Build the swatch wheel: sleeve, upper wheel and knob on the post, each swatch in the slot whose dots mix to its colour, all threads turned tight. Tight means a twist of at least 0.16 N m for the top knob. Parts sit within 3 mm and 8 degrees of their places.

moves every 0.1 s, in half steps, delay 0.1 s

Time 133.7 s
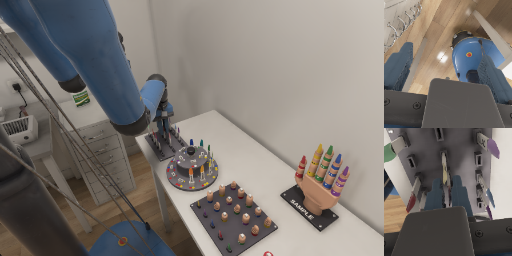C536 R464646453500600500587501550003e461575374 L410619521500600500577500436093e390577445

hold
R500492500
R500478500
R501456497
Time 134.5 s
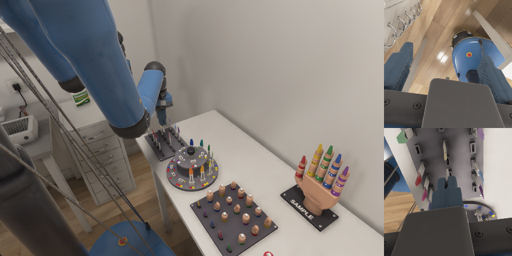C536 R465630450500600501585500552002e461577369 L410619521500600500577500436093e390577445

R531472409500478500500
R536492394498476501500
R536500390497476499500
R536502390499474498500
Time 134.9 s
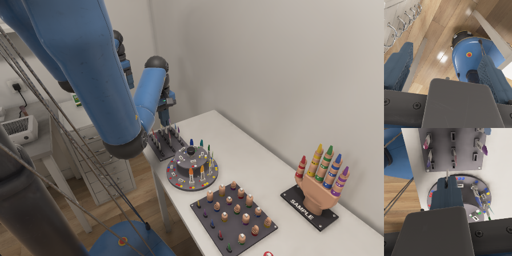C536 R472624430500600500575500566002e460580349 L410619521500600500577500436093e390577445

R536502390500474500500
R535502392498474501500
R536502394497474499500
R534510402499476498500
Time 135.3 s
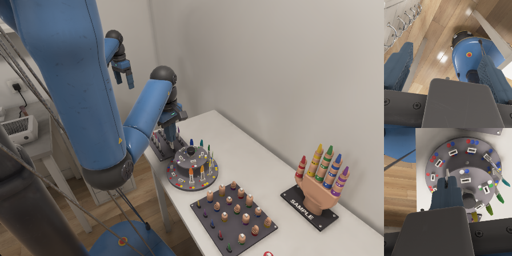C536 R480624406499600500561500579002e454579329 L410619520500600500577500436093e390577445

R528528420499482498500
R519548441499486498500
R511564466
R505564485500496500500
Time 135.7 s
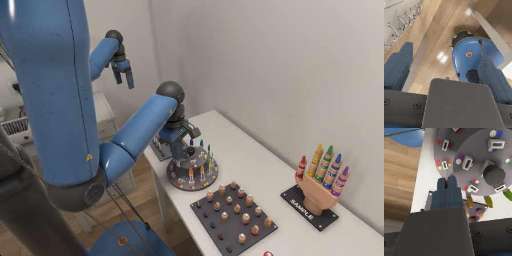C536 R486632390500600500551500586002e446577321 L410619520500600500577500436093e390577445

R502548496
R500526500
R500510500
hold
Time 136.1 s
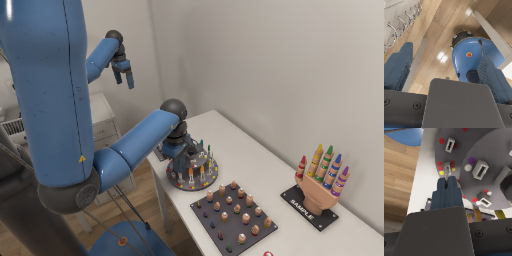C536 R486641389500600500549500587002e446577320 L410619521500600500577500436093e390577445

hold
hold
hold
R500502500
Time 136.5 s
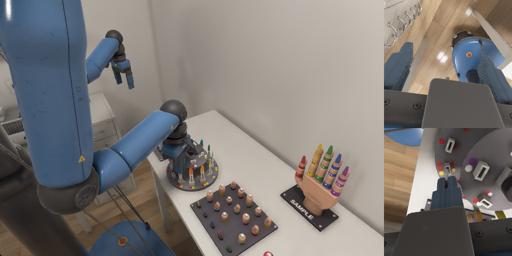C536 R486641389500600500550500587002e446577320 L410619520500600500577500436093e390577445

R500504500
R500508500
R500508500
R500508500
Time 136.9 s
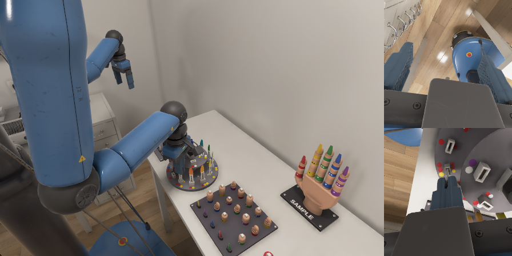C536 R486642389500600500550500587002e446577320 L410619520500600500577500436093e390577445

R500510500
R500510500
R500508500
R500508500
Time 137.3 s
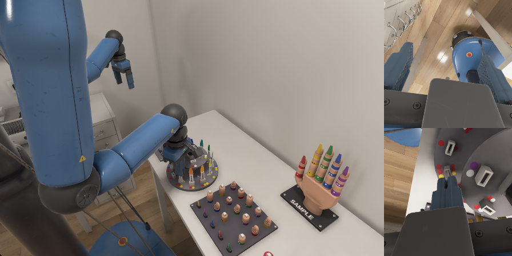C536 R486645389500600500550500587002e446577321 L410619521500600500577500436093e390577445

R500508500
hold
hold
R500500500500500500510
R500500500500500500508
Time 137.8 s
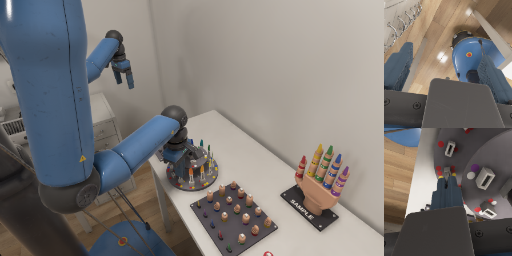C536 R486645389500600500550500587002e446577321 L410619520500600500577500436093e390577445

hold
hold
R500494500
R499478498
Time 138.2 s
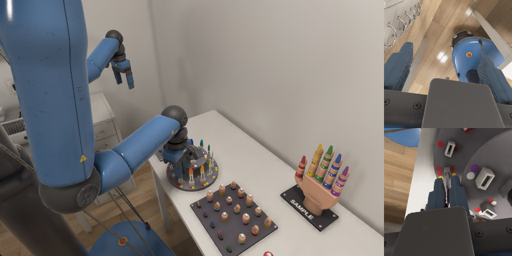C536 R486645389500600500550500587010e446577321 L410619521500600500577500436093e390577445

R499458498
R498440501
R498438504
R494460513500504500500
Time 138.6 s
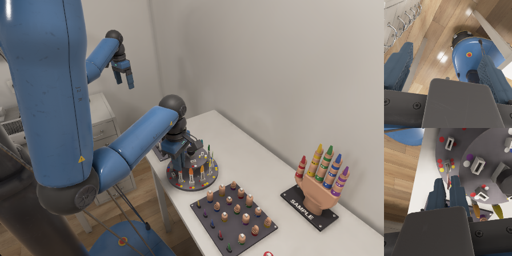C536 R486634389500600500550500587010e446577320 L410619520500600500577500436093e390577445

R483484530500508500508
R469496555500514500500
R458500577500520500500
R450500590500524500500
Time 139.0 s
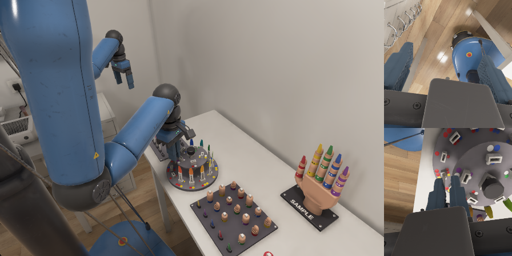C536 R480632401500600500558500581018e453579325 L410619520500600500577500436093e390577445

R445500598500526500500
R445498601501526502500
R444498599501526502500
R444500599501526502500
